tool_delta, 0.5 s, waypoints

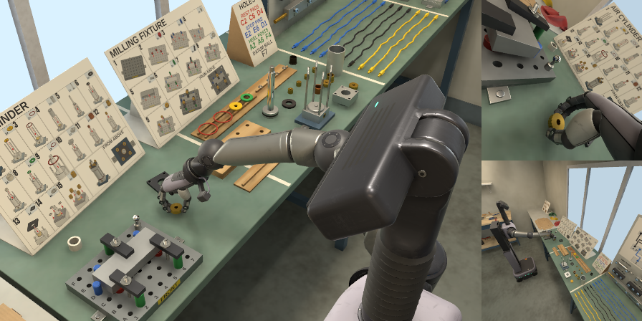R -162 960 954, 0 100 0, -98 0 21, 23, tips 13 21 104, 20 56 105, 6 57 105, -8 35 49. Base. Camera 1819, 0 65 76, 100 1 0

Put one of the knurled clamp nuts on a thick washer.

R601506435500500456484t502518495i499493498m500490497r500500499 B500500500
